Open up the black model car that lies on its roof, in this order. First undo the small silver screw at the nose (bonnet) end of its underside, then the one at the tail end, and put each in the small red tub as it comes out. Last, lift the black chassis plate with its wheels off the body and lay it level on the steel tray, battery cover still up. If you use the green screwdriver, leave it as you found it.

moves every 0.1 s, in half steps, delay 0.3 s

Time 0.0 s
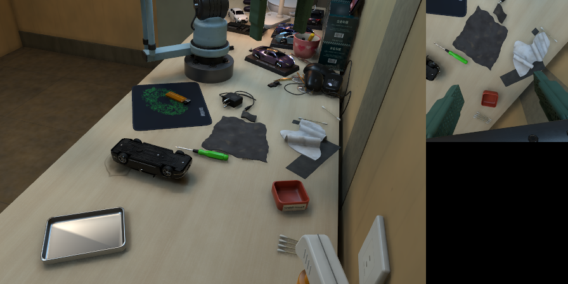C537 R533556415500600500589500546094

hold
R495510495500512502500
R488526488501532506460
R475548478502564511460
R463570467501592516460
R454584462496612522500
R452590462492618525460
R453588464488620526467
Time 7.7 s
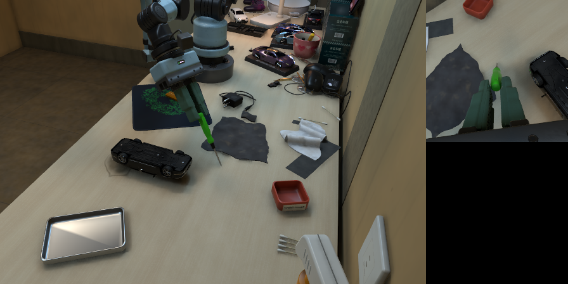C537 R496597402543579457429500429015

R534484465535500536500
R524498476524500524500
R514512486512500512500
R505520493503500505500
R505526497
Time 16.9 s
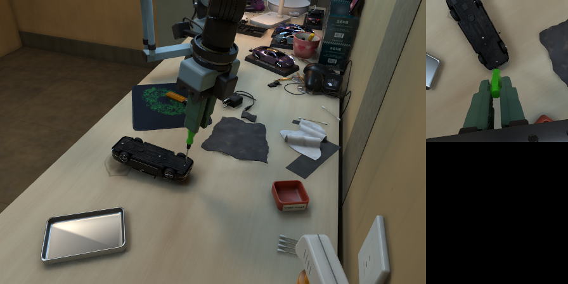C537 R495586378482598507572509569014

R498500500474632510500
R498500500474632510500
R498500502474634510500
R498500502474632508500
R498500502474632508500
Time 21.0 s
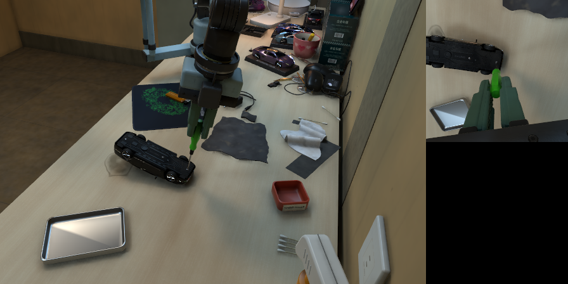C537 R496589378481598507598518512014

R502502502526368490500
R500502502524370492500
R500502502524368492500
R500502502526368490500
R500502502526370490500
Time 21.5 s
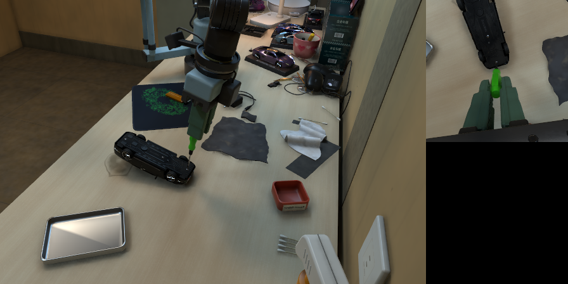C537 R496589378482598507536500593014

R500502502526370490500
R498502502524370490500
R498500502524374490500
R496498501520394491500
R495492503515420494500
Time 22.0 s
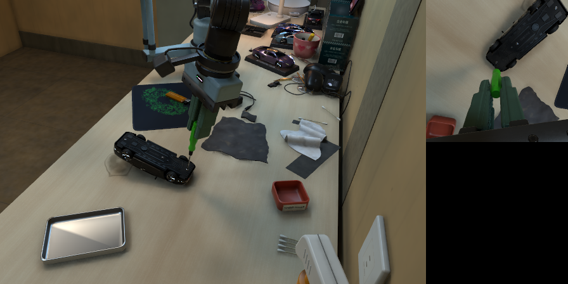C537 R496589379481598507435482574014

R493486503509456497500
R493482503502490500500
R496486501493538503500
R500492500485578506500
R502496498479610507500
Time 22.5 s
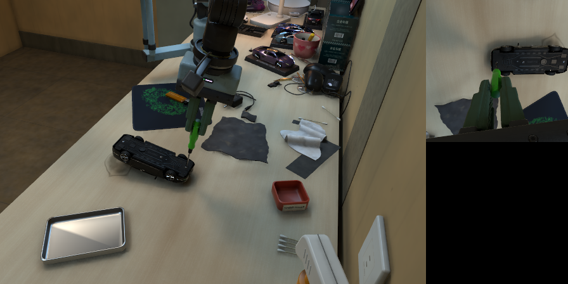C537 R495587379481598507403480515014

R502498498476622508500
R502500498474628510500
R500500498474630510500
R500500498474630510500
R500500498476632508500
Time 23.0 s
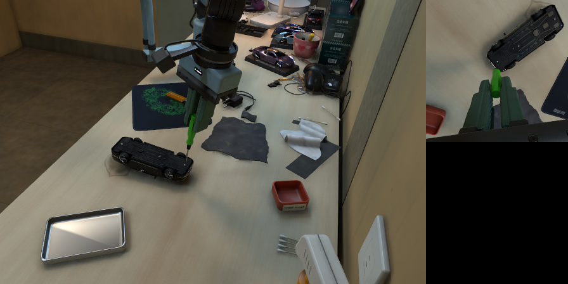C537 R495586379482598507440483578014

R500500498476632508500
R500500498476630510500
R498500498474630510500
R498500498474630510500
R498500500474632510500
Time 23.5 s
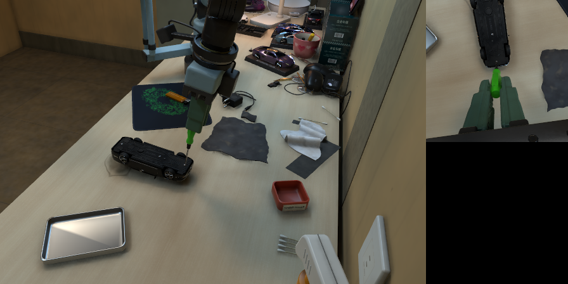C537 R495586379482598507541501591014

R498500500476630508500
R498500500474630508500
R498500500474632510500
R498500502474632510500
R498498502474632510500
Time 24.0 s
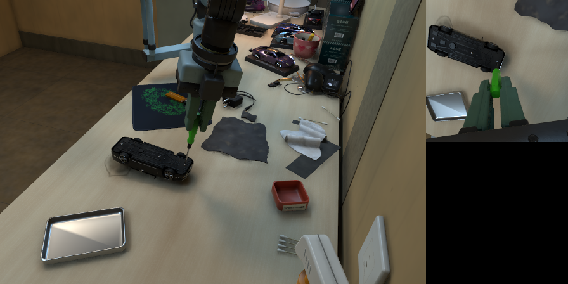C537 R494586378482598507598518507014

R498498502474632508500
R498500502476630508500
R500500502476630508500
R500500502474630510500
R502500502474630510500
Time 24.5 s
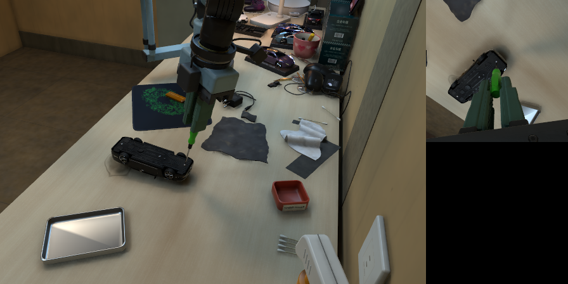C537 R494586379482598507549515414014

R502500502474632510500
R502500502476630510500
R502500502476628510500
R502500500476620508500
R500500500481602507500
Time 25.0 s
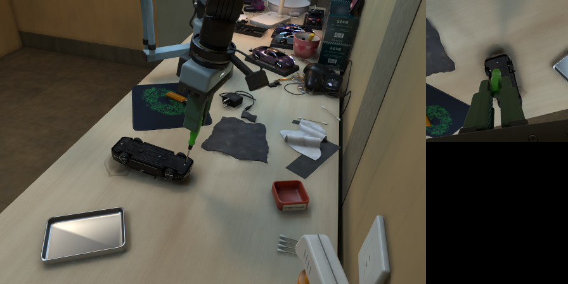C537 R494586379482598507448496415014

R500500500487564504500
hold
hold
hold
hold
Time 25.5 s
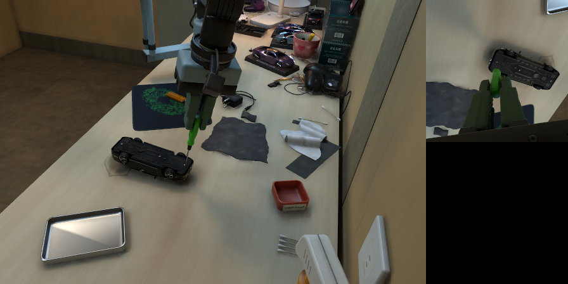C537 R494586379482598507404484479014

R502504500
R502508500
R504512501
R504514499502492500500
R506516499504476499500
R504512499511440496500
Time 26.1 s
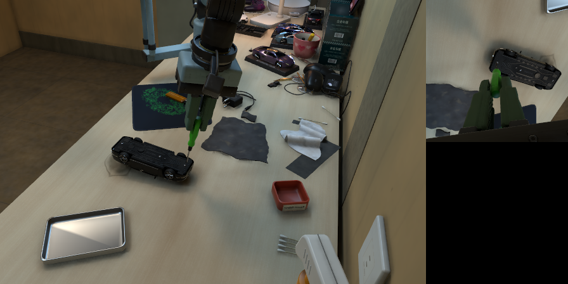C537 R495587379482598507404483479014

R500506498519402493500
R498502498524378492500
R498502498526372490500
R498502498526370490500
R500502498526368490500
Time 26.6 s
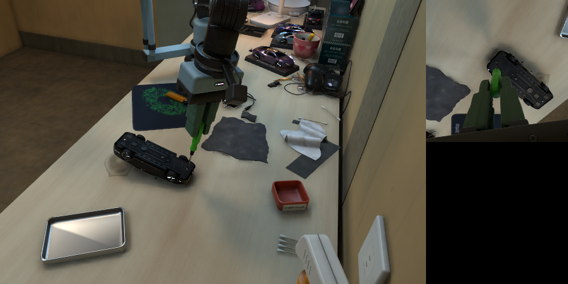C537 R495589379481598507422489438014

R500502498524370490500
R500502498526368490500
R500502498526368490500
R500502498526370490500
R500502498526368490500
